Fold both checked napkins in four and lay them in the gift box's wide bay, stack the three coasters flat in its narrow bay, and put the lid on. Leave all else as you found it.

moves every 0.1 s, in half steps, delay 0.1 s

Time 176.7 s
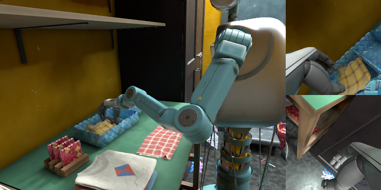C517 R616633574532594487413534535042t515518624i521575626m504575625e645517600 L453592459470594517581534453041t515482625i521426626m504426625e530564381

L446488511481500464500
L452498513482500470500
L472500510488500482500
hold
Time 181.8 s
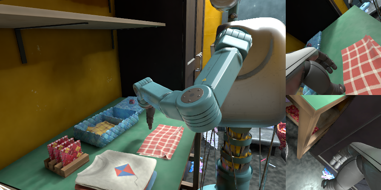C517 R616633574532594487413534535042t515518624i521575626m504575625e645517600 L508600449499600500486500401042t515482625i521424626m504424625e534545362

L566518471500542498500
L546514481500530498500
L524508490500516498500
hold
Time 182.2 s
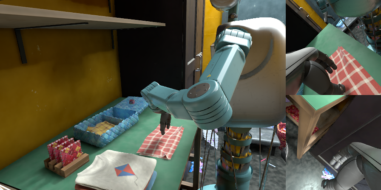C517 R616633574532594487413534535042t515518624i521575626m504575625e645517600 L520603444500600501459501409042t515482625i521424626m504424625e536543359

hold
hold
L500524504498496500500
L500546506500492500500
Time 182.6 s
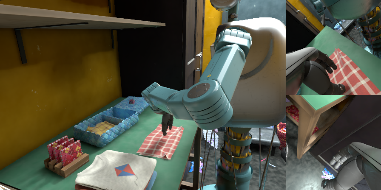C517 R616633574532594487413534535042t515518624i521575626m504575625e645517600 L521603444500600501459501409042t515482625i521424626m504424625e536544359

L500552506500492500500
L500540502
L500522500
L500508500
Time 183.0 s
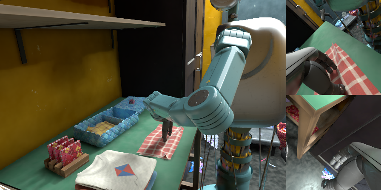C517 R616633574532594487413534535042t515518624i521575626m504575625e645517600 L521613445501600501463501407043t515482625i521425625m504424625e537548361

hold
hold
Lt500495500i500505500m500505500
hold
Li500505500
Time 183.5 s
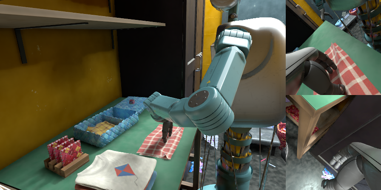C517 R616633574532594487413534535042t515518624i521575626m504575625e645517600 L521613445500600500463501407040t515481625i521426625m504427625e537548361

Lt500495500i500505500m500505500
Lt500495500i500505500m500505500
L500508498t500494500i500506500m500505500
Lt500494500i500506500m500505500
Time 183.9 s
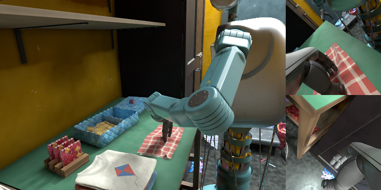C517 R616633574532594487413534535042t515518624i521575626m504575625e645517600 L521612445500600501463501407031t515477625i521431626m504433625e537548361

Lt500494500i500506500m500505500
Lt500493500i500506500m500505500
Lt501493500i500506500m500505500
Lt501493499i500506499m500505500
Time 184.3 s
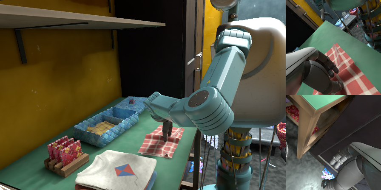C517 R616633574532594487413534535042t515518624i521575626m504575625e645517600 L521612445500600501463500407020t514473625i521438626m504438625e537548361

Lt501492499i500507499m500505500
Lt501492499i500506500m500505500
Lm500505500
Lt500494500i500505500m500505500
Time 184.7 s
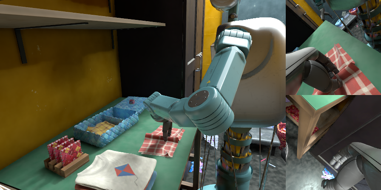C517 R616633574532594487413534535042t515518624i521575626m504575625e645517600 L521612445500600500463500407008t515467625i521444626m504444625e537548361

Lt500494500i500506500m500505500
Lt500494500i500506499m500505500
Lt500498499i500506498m500506499
Lt500493498i500504499m501502499
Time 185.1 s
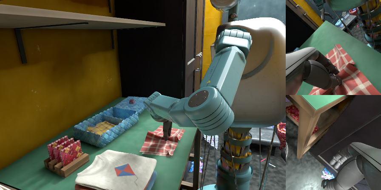C517 R616633574532594487413534535042t515518624i521575626m504575625e645517600 L521612445500600501463501407001t515464626i521448626m504448626e537548361

Lt501489497i499506498m501503498
Lt501484496i499508497m501503498
Lt501485496
hold
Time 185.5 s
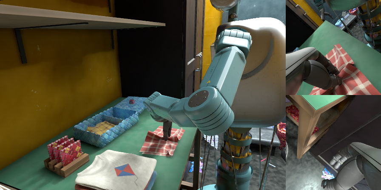C517 R616633574532594487413534535042t515518624i521575626m504575625e645517600 L521612445500600500463500407000t515463625i522448626m504449625e537548361

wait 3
L500506498
L500500498
L500492500
L500484500
L500484500
hold
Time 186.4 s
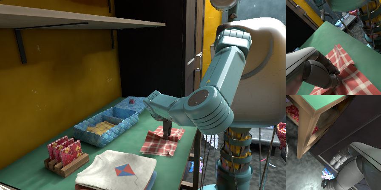C517 R616633574532594487413534535042t515518624i521575626m504575625e645517600 L521610445500600500463500407000t515463625i522448626m504449625e537547360

L500498500
hold
hold
L500474500502498500500
L500444500506494498500
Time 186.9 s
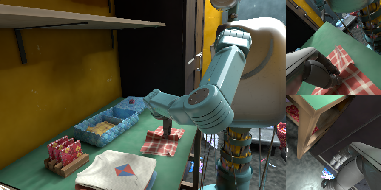C517 R616633574532594487413534535042t515518624i521575626m504575625e645517600 L521609445500600500463501407000t515463625i522448626m504449625e537546360

L500418498508488498500
L498402498510486496500
L496394500512486496500
L488394502512484496500
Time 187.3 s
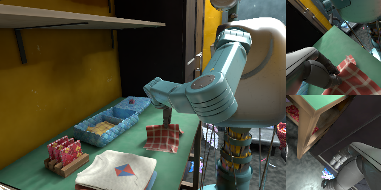C517 R616633574532594487413534535042t515518624i521575626m504575625e645517600 L521591445501600507471507405000t515463625i522448626m504449625e537532354

L470406506510474496500
L448422511510464498500
L426444519510454500500
L408462523508448502500
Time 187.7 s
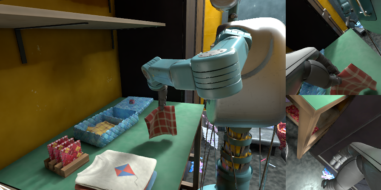C517 R616633574532594487413534535042t515518624i521575626m504575625e645517600 L513572447500599514492514401000t515463625i522448626m504449625e537522352

L400476525506444502500e478540520
L396482525506444502500
L396484527506444504500
L396484527504444504500
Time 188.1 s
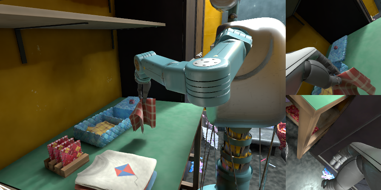C517 R616633574532594487413534535042t515518624i521575626m504575625e645517600 L491567452493598517530519407000t515463625i522448626m504449625e531533358

L396484527504444504500
L394484525506446504500
L394484527506446504500
L396486527504446504500
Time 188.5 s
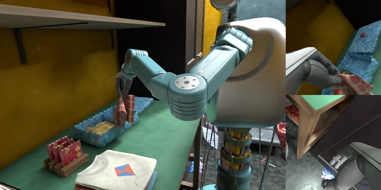C517 R616633574532594487413534535042t515518624i521575626m504575625e645517600 L469563457485597517564523426000t515463625i522448626m504449625e522544371

L400492531502452504500
L406500535502462504500
L413508539500478504500
L421516541
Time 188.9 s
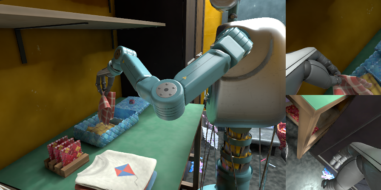C517 R616633574532594487413534535042t515518624i521575626m504575625e645517600 L448562463479597514583525450000t515463625i522448626m504449625e513548388

L435518537
L450514531
L472508518
hold
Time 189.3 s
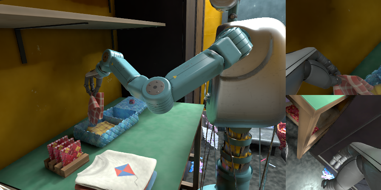C517 R616633574532594487413534535042t515518624i521575626m504575625e645517600 L435565470478597513583526451000t515463625i522448626m504449625e509548398

L500502500
L500502500
hold
hold
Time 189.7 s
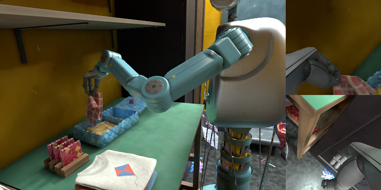C517 R616633574532594487413534535042t515518624i521575626m504575625e645517600 L435565471478597513583526451000t515463625i522448626m504449625e509548399

hold
hold
hold
hold
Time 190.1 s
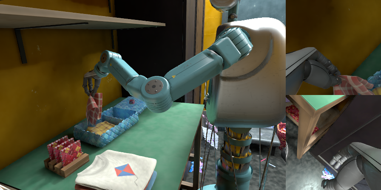C517 R616633574532594487413534535042t515518624i521575626m504575625e645517600 L435565471477597513583526451000t515463625i522448626m504449625e509548399

hold
hold
hold
hold
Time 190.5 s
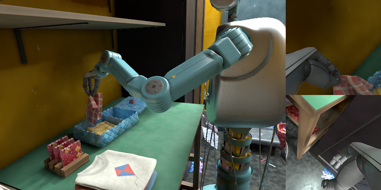C517 R616633574532594487413534535042t515518624i521575626m504575625e645517600 L435565471477597513583526451000t515463625i522448626m504449625e509548399

hold
hold
hold
hold
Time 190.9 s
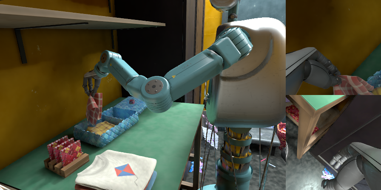C517 R616633574532594487413534535042t515518624i521575626m504575625e645517600 L435565471477597513583526451000t515463625i522448626m504449625e509548399

hold
hold
hold
hold
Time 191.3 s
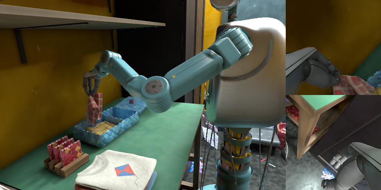C517 R616633574532594487413534535042t515518624i521575626m504575625e645517600 L435565471477597513583526451000t515463625i522448626m504449625e509548399

hold
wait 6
L494526500498498496500
L490554500498498494500
L492574498496500494500
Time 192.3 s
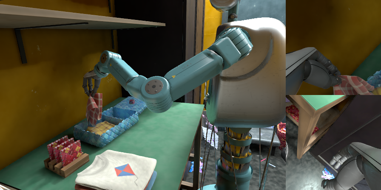C517 R616633574532594487413534535042t515518624i521575626m504575625e645517600 L434569471479597512584524451000t515463625i522448626m504449625e509550400

L498576496
L514570488500500500500
L530562480504500506500
L542556473508500512500
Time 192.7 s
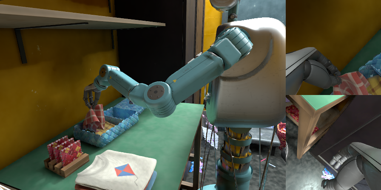C517 R616633574532594487413534535042t515518624i521575626m504575625e645517600 L435584469480597511584523451000t515463625i522449626m504449625e514556397

L548552471510500516500
L548546471512500518500
L546544473512500520500
L542540477512500518500e561530459
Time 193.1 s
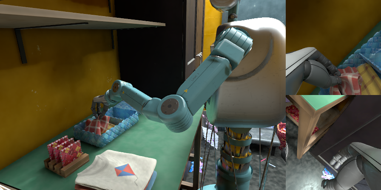C517 R616633574532594487413534535042t515518624i521575626m504575625e645517600 L445594463469593518581536453000t514462625i522449626m504449625e527564385

L536534479510500516500e554526469
L520520488506500510500e536516484
L508508496e514506496
Le502500500
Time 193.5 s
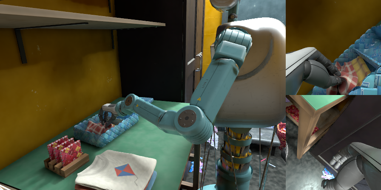C517 R616633574532594487413534535042t515518624i521575626m504575625e645517600 L451599460460588524576547456000t514462625i522449626m504449625e534568381

L500502500500500500500
hold
hold
L506500496t502488496
L510498494t501497498i499498500m499495500
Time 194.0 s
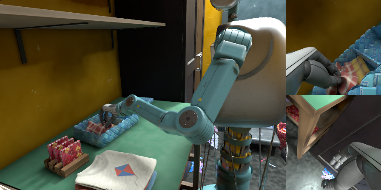C517 R616633574532594487413534535042t515518624i521575626m504575625e645517600 L451599460460588524576547456000t514462625i522449626m504449625e535568381

L512488494498500498500t501515500i500480502m500484501
L510474494496500496500t501527500i500469500m500473501
L508454494494500492500t500527500m500478500
L502440496492500486500t500517499i500483498m500482499
